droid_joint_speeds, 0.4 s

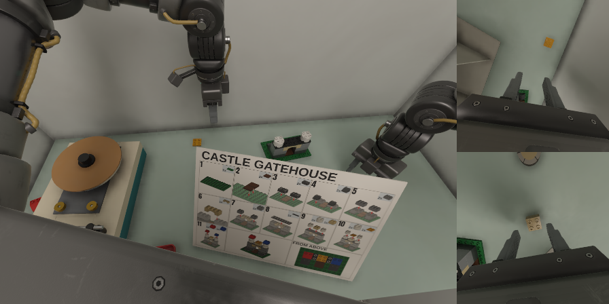R joints 98 38 -123 101 -61 1 14, 509 -307 56, 0 0 -100, -66 -75 0, 55. L joints 110 19 -114 97 -71 17 96, 539 159 195, 0 0 -100, 94 33 0, 42. Torso joints 743. Base. Camera 120 15 628, 56 13 -82, 23 -97 0

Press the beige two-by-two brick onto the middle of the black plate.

[-0.04, 0.01, -0.01, -0.02, 0.03, -0.03, -0.04, 0.50, 0.00, 0.00, 0.00, 0.00, 0.00, 0.00, 0.01, 0.62, 0.000, 0.000, 0.000, 0.000]
